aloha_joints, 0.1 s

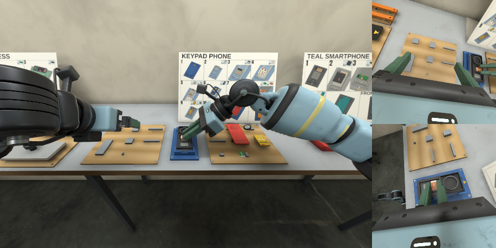R joints 126 31 -77 90 -68 61 -34, 585 -3 45, 1 73 -69, 100 -2 1, 14. L joints 140 52 -80 132 -119 90 78, 550 200 109, 75 0 -67, 0 -100 1, 110. Torso joints 208. Base. Head 0 35. Camera 263 0 315, 82 0 -58, 0 -100 0
[2.444, 0.904, -1.389, 2.296, -2.085, 1.574, 1.359, 1.00, 2.196, 0.537, -1.346, 1.576, -1.189, 1.067, -0.599, 0.13, 0.208, 0.000, 0.000, 0.000, 0.001, 0.615]

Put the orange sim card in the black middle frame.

[2.444, 0.903, -1.389, 2.296, -2.085, 1.574, 1.359, 1.00, 2.196, 0.541, -1.346, 1.581, -1.189, 1.067, -0.598, 0.11, 0.208, 0.000, 0.000, 0.000, -0.001, 0.616]
